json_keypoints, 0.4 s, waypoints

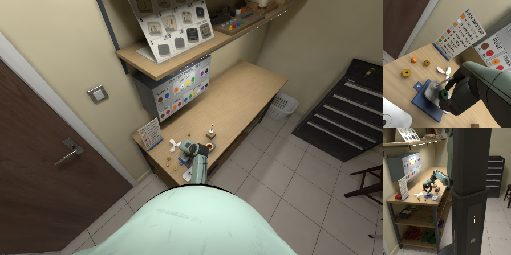R 584 77 73, 18 -10 -98, 61 79 3, 14, tips 20 33 148, 20 80 150, 8 52 90, -13 48 80. Base. Head 5 52. Camera 105 6 978, 61 5 -79, 9 -100 0
{"arm": {"points": [561.7, 88.8, 190.5, 573.4, 63.3, 72.5, 594.2, 90.6, 73.7], "thumb": [19.5, 32.8, 148.4], "index": [20.2, 80.4, 150.0], "middle": [7.9, 52.1, 90.1], "ring": [-13.3, 48.3, 79.5]}, "base": [0.0, 0.0, 0.000], "head": [0.087, 0.908]}

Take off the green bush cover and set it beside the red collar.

{"arm": {"points": [561.7, 88.8, 190.5, 577.7, 69.0, 72.8, 589.9, 84.9, 73.5], "thumb": [20.0, 38.2, 147.1], "index": [21.0, 73.9, 148.8], "middle": [8.0, 52.1, 87.6], "ring": [-13.3, 48.3, 77.5]}, "base": [-0.1, 0.0, 0.000], "head": [0.089, 0.908]}
